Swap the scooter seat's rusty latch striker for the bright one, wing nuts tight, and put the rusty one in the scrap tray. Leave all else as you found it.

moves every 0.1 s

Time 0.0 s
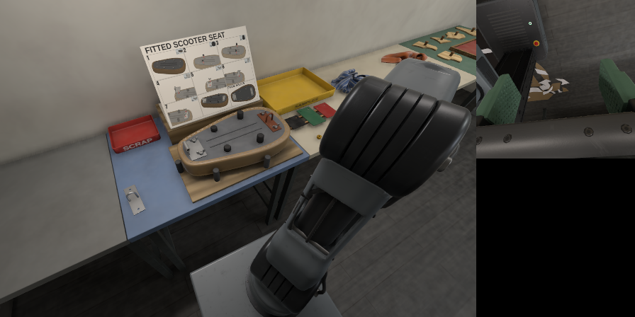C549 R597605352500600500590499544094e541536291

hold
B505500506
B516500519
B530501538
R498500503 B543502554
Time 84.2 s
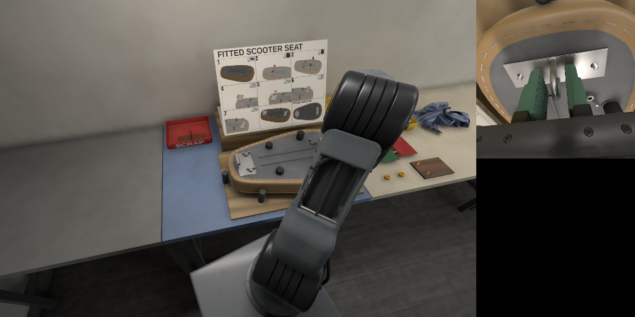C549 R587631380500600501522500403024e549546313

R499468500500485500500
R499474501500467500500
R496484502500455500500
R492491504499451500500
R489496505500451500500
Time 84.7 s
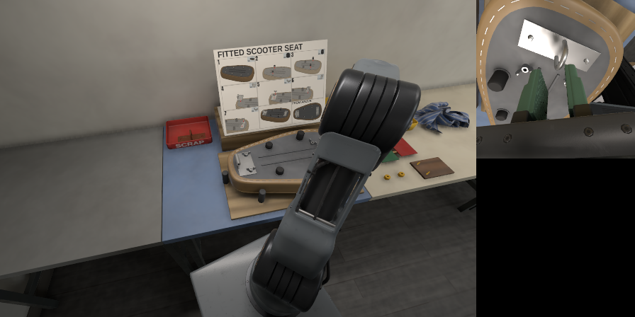C549 R584620381500600500579500439024e546543310

R487499506500451500500
R486500506500450500500
R485501506500451500500
R485501507500451500500
R485501506500451500500
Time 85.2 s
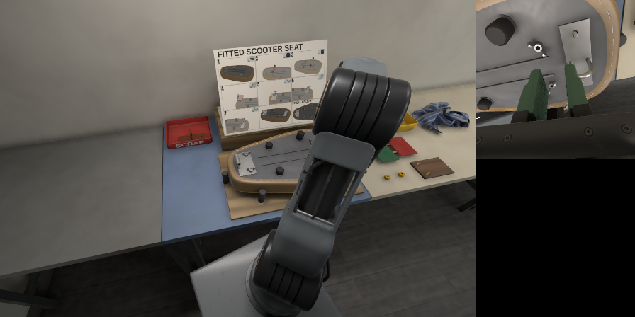C549 R577620384500600500597500524024e544543311

R485501506500450500500
R486501507500450500500
R489501506500462500500
R494501502500481501500
R499500500
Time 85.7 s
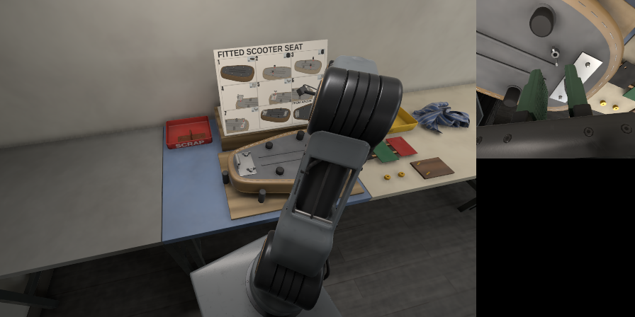C549 R571621386500600500564500577024e542543312

R500499500500500500500
R500500500
hold
R500505500
R500515500500501500500
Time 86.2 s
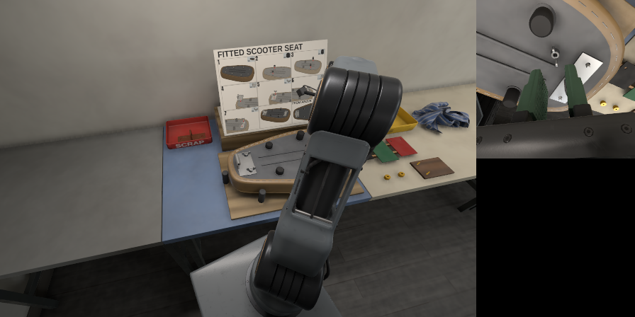C549 R571622387500600500564500577024e542543313

R500522500
R500523500500501500500
R500521500500501500476
R500519500
R500514500
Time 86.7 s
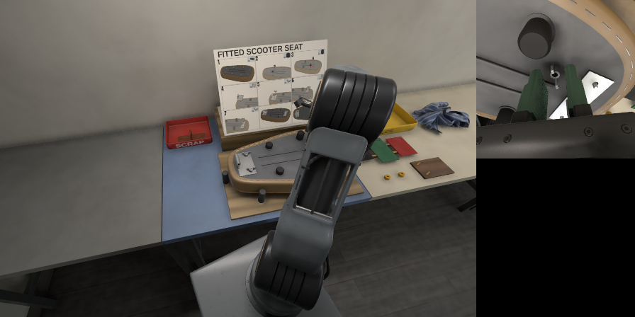C549 R571633387500600500565500576021e544546316

hold
hold
hold
hold
hold
hold
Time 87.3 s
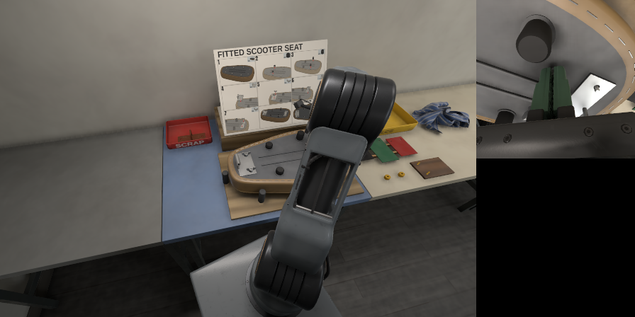C549 R571634387500600500565500576002e544546317

R500494500
R501488500500499500500
R505484501500495500500
R511484504500490500500
R521489508500487500500
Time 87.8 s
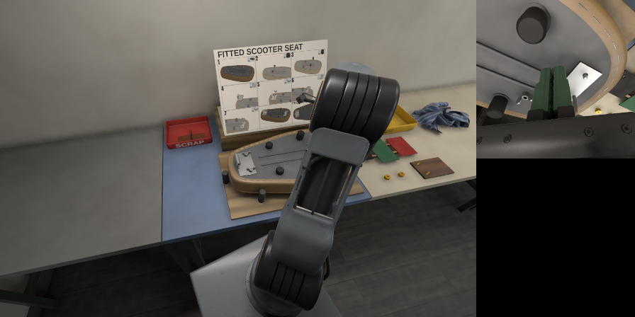C549 R575628388500600500557500582002e544545316

R529497510500486500500
R526505509500487500500
R517510506500489500500
R508510503
R503508501
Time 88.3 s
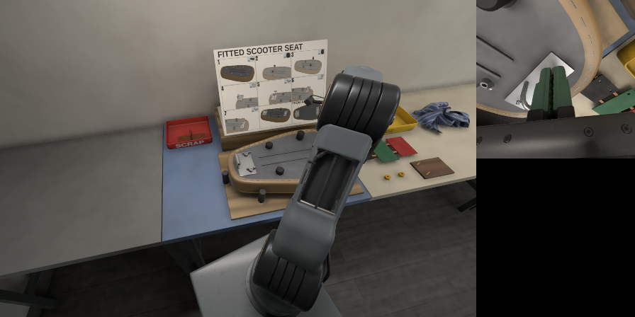C549 R584631391500600500542500591002e549550320

R500506499
R499506499500499500500
R500504500
hold
hold
R499502500500523500500
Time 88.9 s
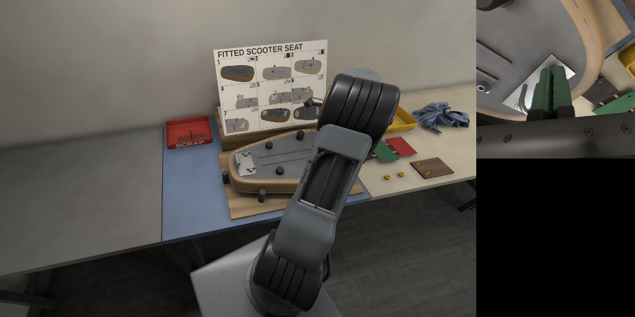C549 R584632391500600500541500591002e550551321

R499502500500546500500
R500502500500556500500
R500502500500557500500
R500502500499556500500
R500502500499556500500
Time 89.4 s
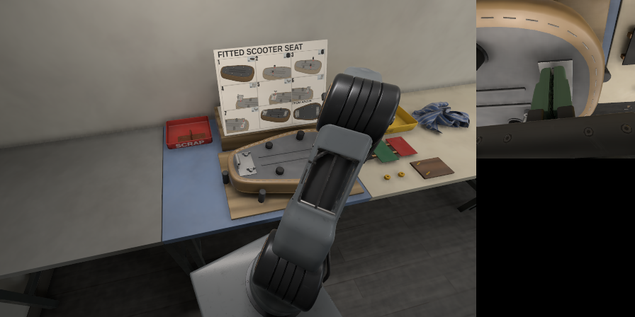C549 R584632391500600500598500521002e550550321

R500502500500557500500
R500502500499557500500
R500501500499557500500
R500501500500557500500
R500501500500556500500
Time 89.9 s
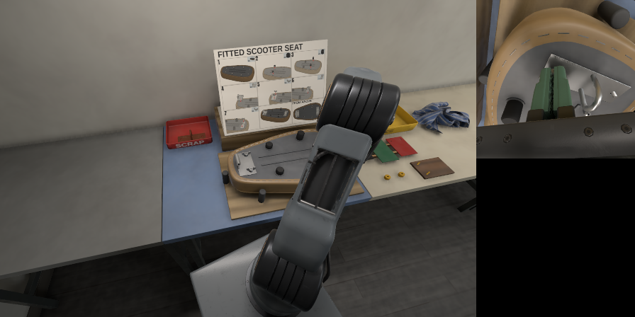C549 R584632391500600501567500426002e550550321

R500501500500556500500
R500501500500556500500
R500501500500556500500
R501501500500556500500
R501501500500556500500
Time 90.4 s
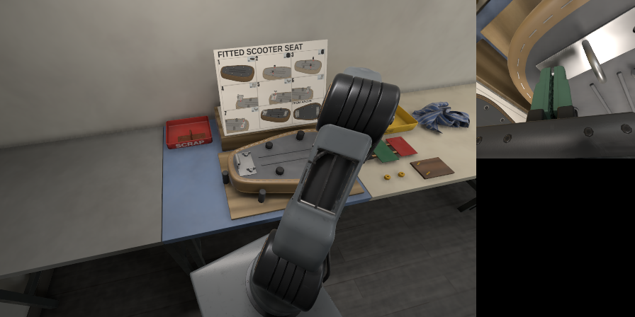C549 R584632391500600500472501404002e550550321

R501501500500556500500
R501501500500556500500
R501501500500556500500
R501501500500555500500
R501500500500556500500
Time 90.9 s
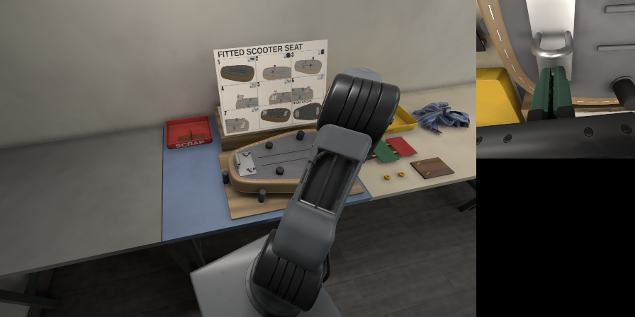C549 R584632391500600500403500475002e550550321

R501500500500552500536
R500500500500533500500
R500500500500512500500
R500500500500502500500
hold
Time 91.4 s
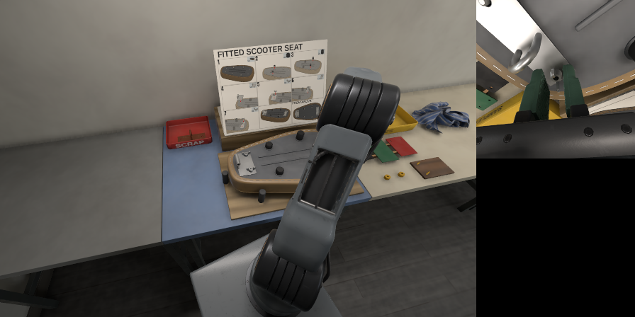C549 R584632391500600500403500525025e550550321

hold
hold
hold
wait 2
R500500500500477500500
R500500500500454500500
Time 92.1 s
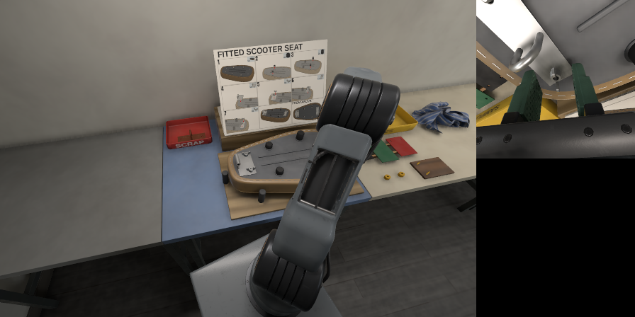C549 R584632391500600500401500512038e550550321

R500500500500444500500
R500500500500444500500
R500500500500443500500
R500500500500443500500
R500500500500444500500
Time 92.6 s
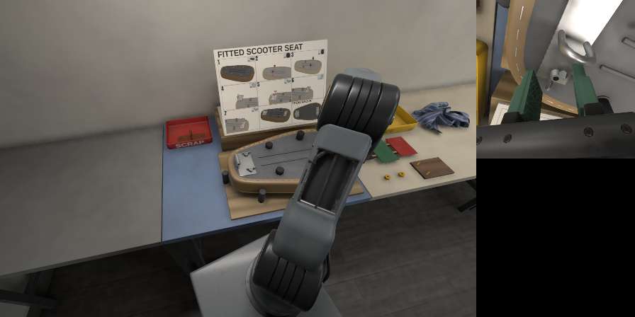C549 R584632391500600500439500420038e550550321

R500500500500444500500
R500500500500443501500
R500500500500443501500
R500500500500444500500
R500500500500444500500
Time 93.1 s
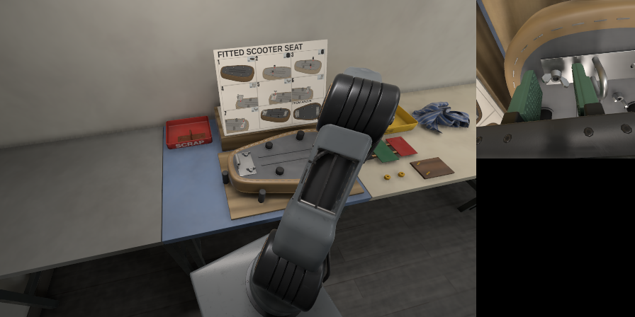C549 R584633391500600500538500408038e550551321

R500500500500443500500
R500500500500443500500
R500500500500443500500
R500500500500444500500
R500500500500444500500
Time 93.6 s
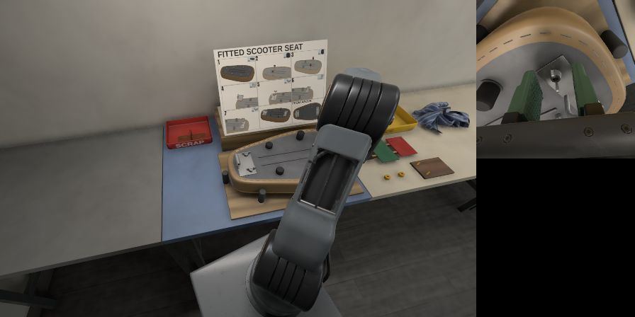C549 R584633391500600500599500487038e550551321

R500500500500444501500
R500500500500443501500
R500500500500443500500
R500500500501443500500
R500500500501443500500
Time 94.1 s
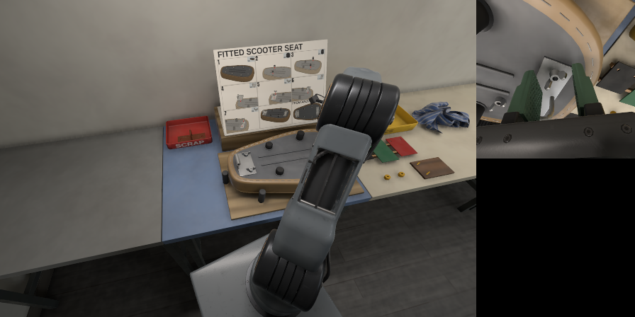C549 R584633391500600500561500579038e550551321

R500500499500444500500
R500499500500444500462
R500500500500443500500
R500500500500443500500
R500500500500443500500
